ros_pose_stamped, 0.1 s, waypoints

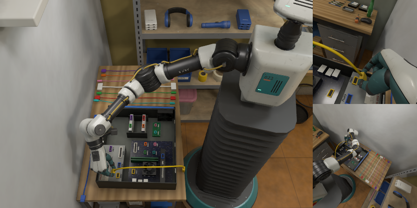R 403 -542 129, -6 38 -92, 98 19 2, 6, tips 15 32 124, 16 61 125, 7 45 63, -10 43 56, -22 42 50. Base. Camera 777 -242 1215, -57 -16 -81, -26 96 0
pose: {position: {x: 0.4026, y: -0.5415, z: 0.1286}, orientation: {x: -0.624, y: -0.757, z: -0.131, w: 0.145}}
gripper: {position: 0.0057}
thumb: {thumb_x: 0.0148, thumb_y: 0.0320, thumb_z: 0.1240}
index: {index_x: 0.0157, index_y: 0.0609, index_z: 0.1252}
middle: {middle_x: 0.0068, middle_y: 0.0446, middle_z: 0.0626}
ring: {ring_x: -0.0101, ring_y: 0.0433, ring_z: 0.0558}
little: {little_x: -0.0220, little_y: 0.0419, little_z: 0.0504}
base: {forward: 0.0000, left: 0.0000, turn_left: 0.000}

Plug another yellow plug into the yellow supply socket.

pose: {position: {x: 0.4021, y: -0.5407, z: 0.1141}, orientation: {x: -0.625, y: -0.755, z: -0.133, w: 0.144}}
gripper: {position: 0.0000}
thumb: {thumb_x: 0.0175, thumb_y: 0.0560, thumb_z: 0.1150}
index: {index_x: 0.0196, index_y: 0.0383, index_z: 0.1158}
ring: {ring_x: -0.0102, ring_y: 0.0435, ring_z: 0.0557}
little: {little_x: -0.0216, little_y: 0.0419, little_z: 0.0503}
base: {forward: -0.0001, left: 0.0002, turn_left: 0.000}
